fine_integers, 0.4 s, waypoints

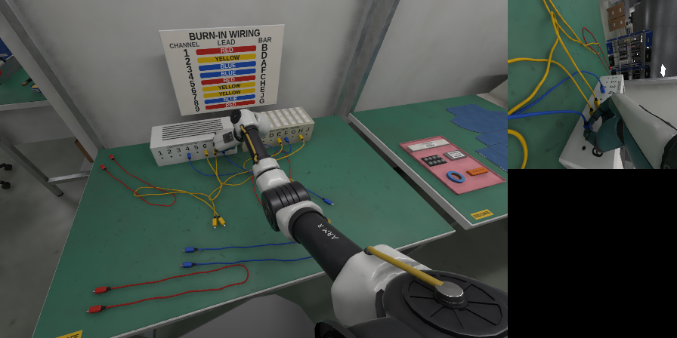R 718 -205 873, 60 -7 -80, 11 99 0, 2, tips 16 36 123, 16 60 125, 7 45 63, -10 43 56, -22 42 51. Base. Head -25 44. Camera 89 -38 1435, 62 -30 -73, -42 -91 2
71776,-20451,87337,1305,24906,-500,175,1622,3576,12338,1636,6008,12461,657,4494,6292,-981,4274,5599,-2168,4152,5128,0,0,0,-4366,7692

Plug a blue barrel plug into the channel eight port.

71690,-20447,87379,1411,24905,-526,377,1590,3492,12304,1650,6128,12430,653,4501,6293,-1006,4269,5584,-2131,4154,5136,-8,8,2,-4347,7692
